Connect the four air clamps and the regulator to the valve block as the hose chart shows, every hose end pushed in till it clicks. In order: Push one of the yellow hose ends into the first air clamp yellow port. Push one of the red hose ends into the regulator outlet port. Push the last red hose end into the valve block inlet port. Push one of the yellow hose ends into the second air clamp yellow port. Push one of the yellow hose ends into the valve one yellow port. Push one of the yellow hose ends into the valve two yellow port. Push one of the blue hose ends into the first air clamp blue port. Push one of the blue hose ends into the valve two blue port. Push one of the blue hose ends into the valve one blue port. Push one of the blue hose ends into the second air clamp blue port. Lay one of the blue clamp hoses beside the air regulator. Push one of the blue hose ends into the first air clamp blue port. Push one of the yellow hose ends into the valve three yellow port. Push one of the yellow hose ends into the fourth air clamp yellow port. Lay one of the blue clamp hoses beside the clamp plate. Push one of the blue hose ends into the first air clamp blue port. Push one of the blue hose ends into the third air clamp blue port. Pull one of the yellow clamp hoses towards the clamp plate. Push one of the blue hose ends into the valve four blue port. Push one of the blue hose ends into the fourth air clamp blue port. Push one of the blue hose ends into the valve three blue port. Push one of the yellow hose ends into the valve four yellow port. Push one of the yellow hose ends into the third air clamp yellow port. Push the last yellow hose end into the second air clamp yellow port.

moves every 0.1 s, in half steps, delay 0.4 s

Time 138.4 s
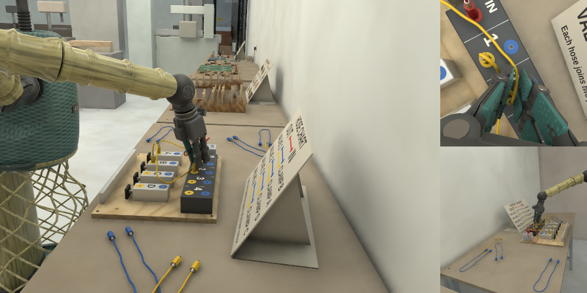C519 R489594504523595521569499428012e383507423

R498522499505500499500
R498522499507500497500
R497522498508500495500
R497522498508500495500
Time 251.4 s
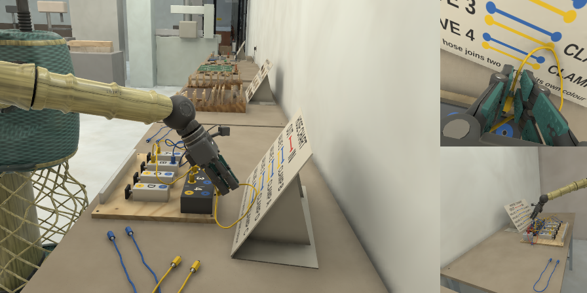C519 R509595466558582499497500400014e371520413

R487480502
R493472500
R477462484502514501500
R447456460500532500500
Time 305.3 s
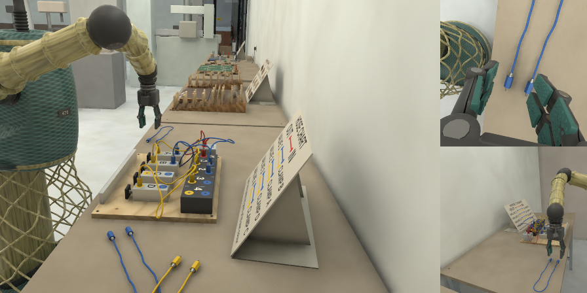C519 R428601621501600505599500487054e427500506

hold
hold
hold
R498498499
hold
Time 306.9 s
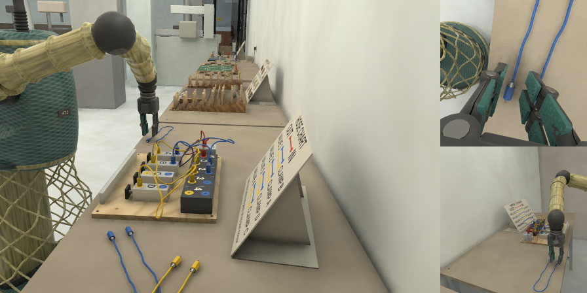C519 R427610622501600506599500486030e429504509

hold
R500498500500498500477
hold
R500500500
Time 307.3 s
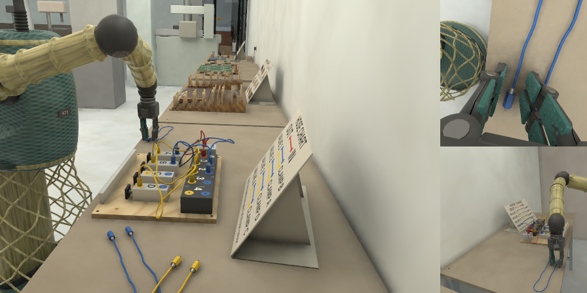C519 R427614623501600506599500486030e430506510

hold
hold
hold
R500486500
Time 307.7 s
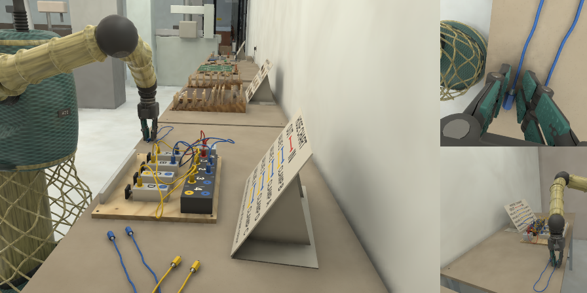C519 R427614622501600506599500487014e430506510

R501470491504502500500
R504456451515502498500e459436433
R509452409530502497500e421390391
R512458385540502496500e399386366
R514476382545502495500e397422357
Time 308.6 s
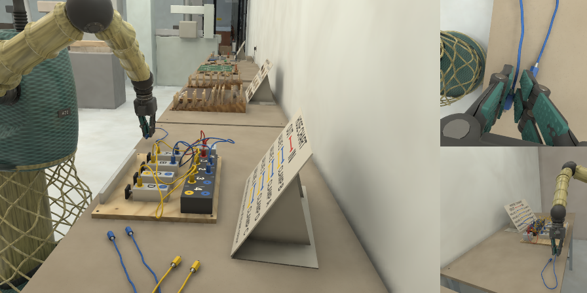C519 R429604603504596529599500485013e410483482

R498508445e460542419
R495498455
R493488465
R494486464
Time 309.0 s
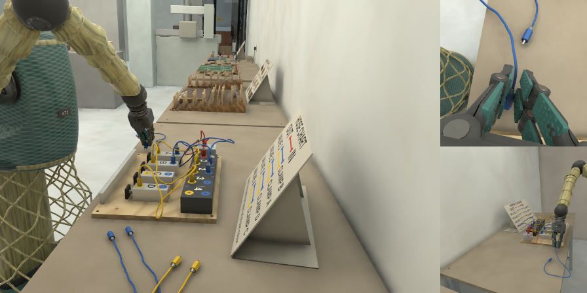C519 R432607585508585552599500485013e400489460

R497486467
R498488480
R500482493
R501466494
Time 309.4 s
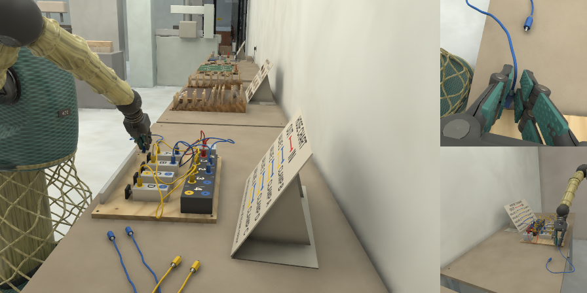C519 R431606576509581557599500484014e392496446

R508434484e465488476
R515410476e450494463
R523396467e441500455
R527396456e439506454
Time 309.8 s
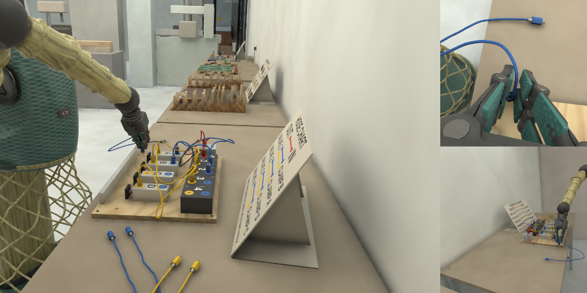C519 R431603572509582557599500484012e388496442

R536406438e439514454
R544422421e442522453
R549440408e447528456
R552454400e451528461
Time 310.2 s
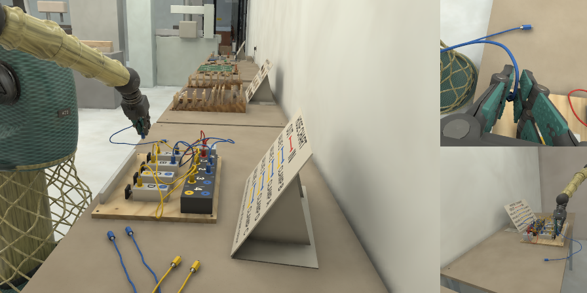C519 R434586567509583555599500484012e377494435

R554466397e460532466
R556476393e468532471
R559490393e477532476
R559500396e484530481
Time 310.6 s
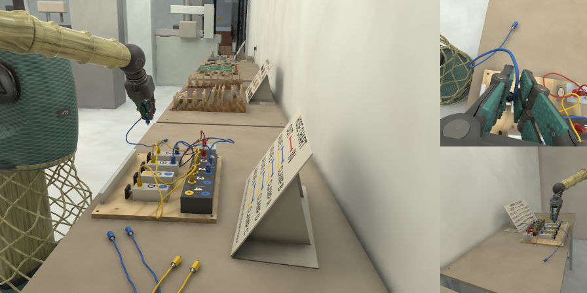C519 R442568550509583555599500484012e365498425

R557512399e491530485
R551526409e497530489
R537546431e501530491
R525562455e505532491
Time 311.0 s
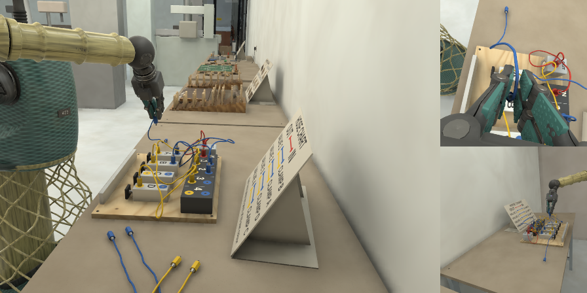C519 R455563525509582556599500484012e356507417

R516566474e507532493
R508566486
R502562492
R500554496
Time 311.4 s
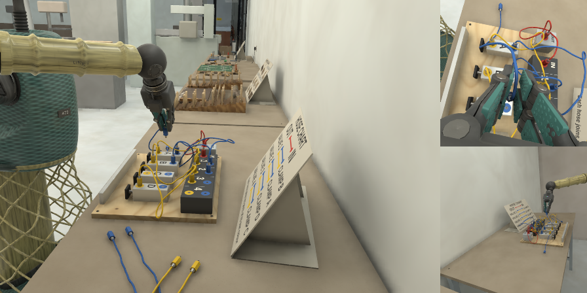C519 R464568508508582556599500485012e356512415

R499542497
R501528498
hold
R502502501
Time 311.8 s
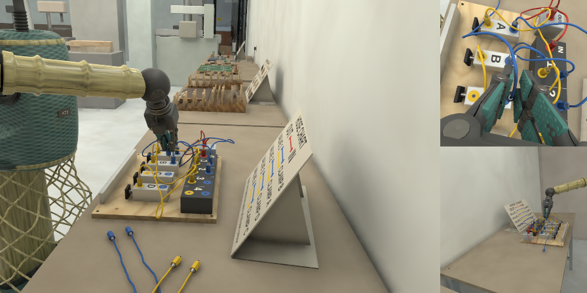C519 R466582504509583556599500484012e357518414

hold
hold
hold
hold
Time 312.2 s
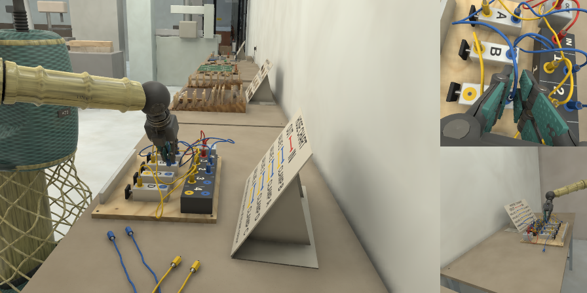C519 R466589503509583555599500484012e358520414

R499498502
hold
hold
hold
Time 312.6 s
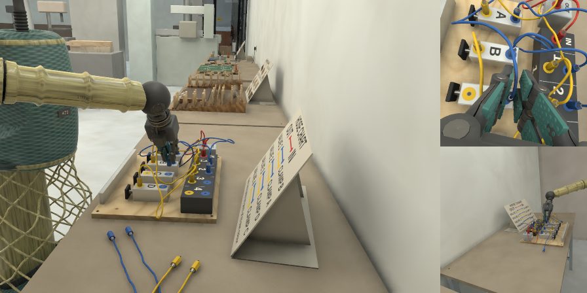C519 R466589503509583555599500484012e358520414

R498508499492500502500
R497516498486500503500
R497516498487500502500
R497514498493500500500
R499514497496500500500e503506499
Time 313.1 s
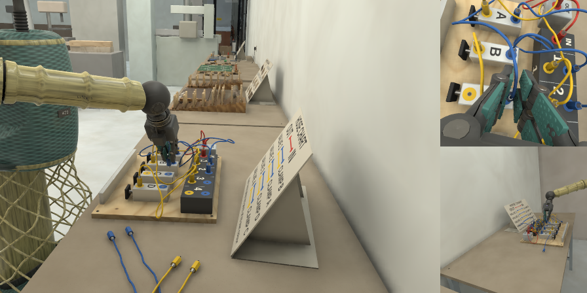C519 R466589503508584554599500484012e358519414

R500516500
R501518503497500501500
R500520504495500501500
R499524502493500503500
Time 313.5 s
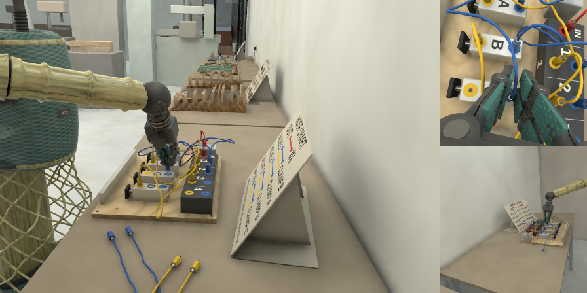C519 R466592503508587548599500484012e359517415

R499526502496500502500
R498524496507500500500
R497512493515500498500
R499508495
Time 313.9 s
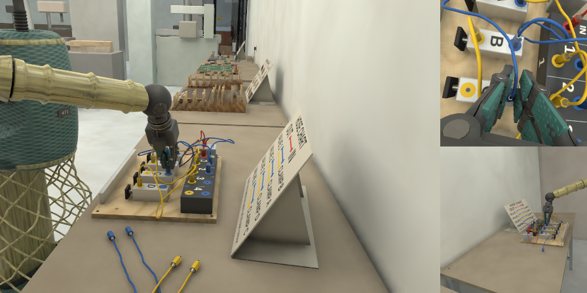C519 R466595503508589546599499484012e361518416

R498502499498500503500
R499498502
R499494502495500501500
hold
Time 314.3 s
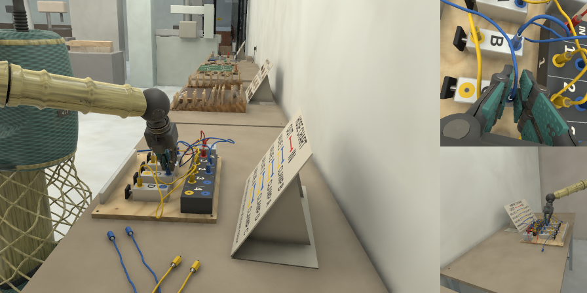C519 R466596502509585551599499484012e359520414

R498492499
hold
hold
R498492499499500502513
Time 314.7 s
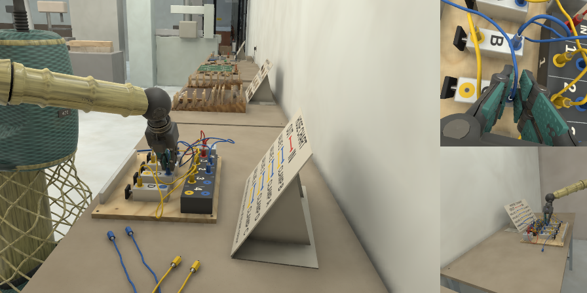C519 R466596503508587549599499484012e360519415

hold
hold
hold
R501494498500500500505
R499482490
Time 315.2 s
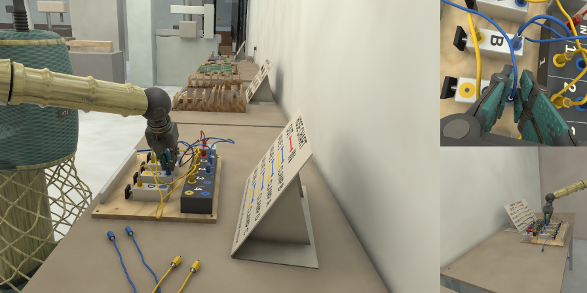C519 R466595503508587549599500484018e360519415

R491462480497504501500e475490492
R477438472497510501500
R458432488495524501500
R432444524488544504500
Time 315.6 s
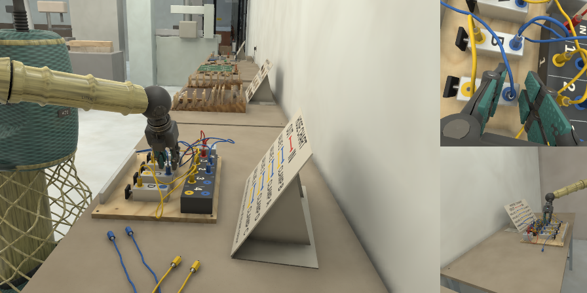C519 R466594502508587548599500484030e359518415

R418460553484556507500e447422510
R424468563483560508500e466418521
R434478563485562509500
R444486562489562510500
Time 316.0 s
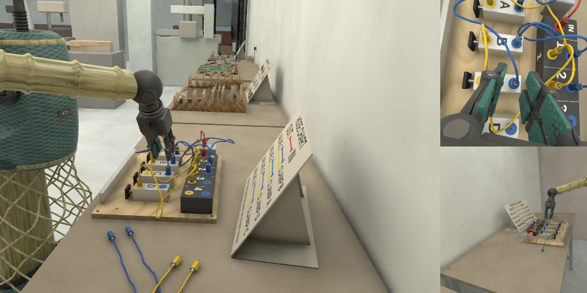C519 R461583498512588546597500475030e351513413

R449490565491564511500e522404560
R454494568492568514500e538402572
R460498569493570515500e549400589
R468500572496570514500e554404599
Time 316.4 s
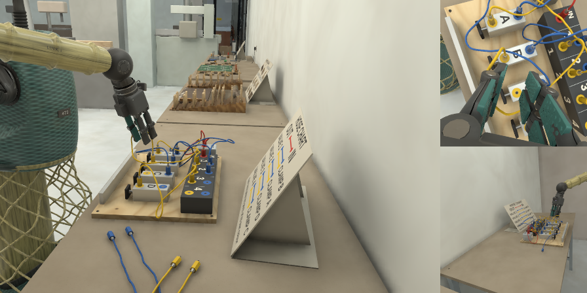C519 R443576511524594525573500432030e343490420

R475500571497572512500e557414605
R482500571499572513500
R493500573502572513500
R505500573503572511500e558446608
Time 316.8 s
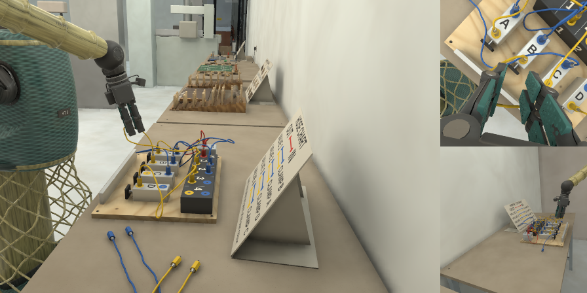C519 R434575524524597510537500407030e350474433

R511500577504572509500e556460604
R521498581506572509500e554468603
R529496583507572507500e551476601
R533498588509572505500e551482601
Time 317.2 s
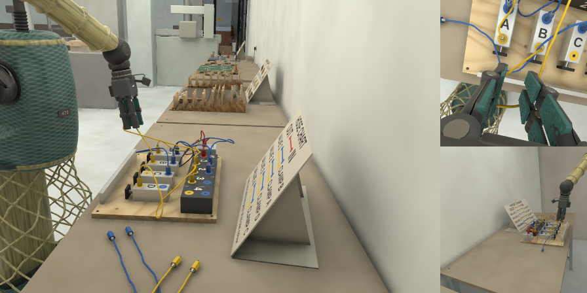C519 R431575539517599497484500401029e362456457

R536506595509572505500e551492601
R538522591510566504500e556504595
R544548574506556501523e560516590
R545566553506544501500e561526580
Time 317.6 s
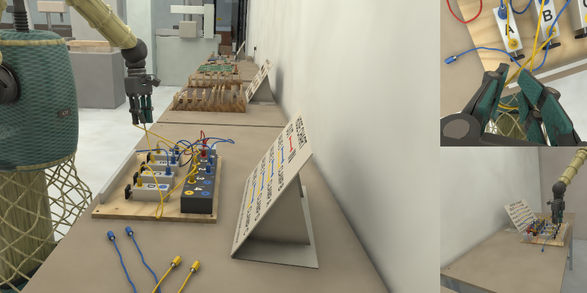C519 R438577556508599491430499428025e376447487

R541574544504532500500e559534569
R536572541503524499500e556536562
R534570537501520498500e552538557
R528556527501516498500e540530546
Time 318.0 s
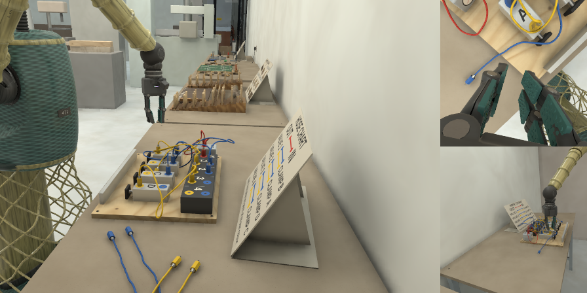C519 R445582572503600492407500462029e386448504

R519538519503510499500
R508518510503506499500
R503506502501502498500
hold
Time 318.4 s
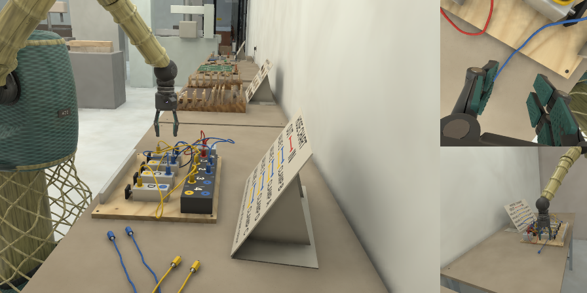C519 R453597581500600493402499483054e398455519

hold
R503498507501506498500
R506498513500514500500
R510498525500524500500
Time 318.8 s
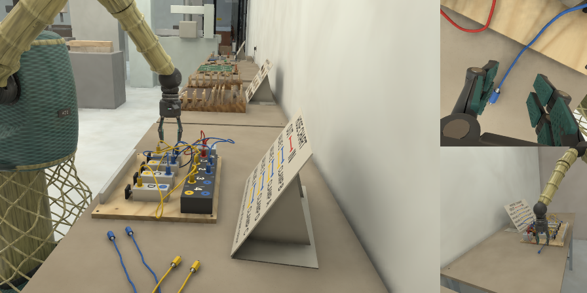C519 R456603583500600494401500488054e402458523

R513500532500530500500
R512500526500526500500e503504530
R507500516500518500500e503504518
R503500507500510500500e500502507
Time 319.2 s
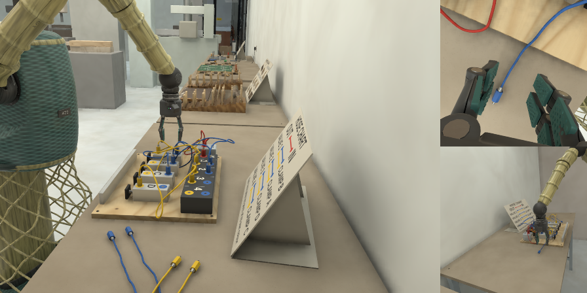C519 R456602585500600494400500493054e402458525

R501498503
hold
hold
hold
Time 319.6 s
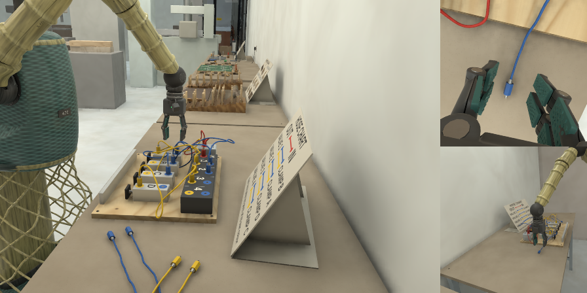C519 R459602590499600494401500512054e402459532

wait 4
R501512498500498500476
R501526498500494500500
R501538498500492500500
R501544498500494500500
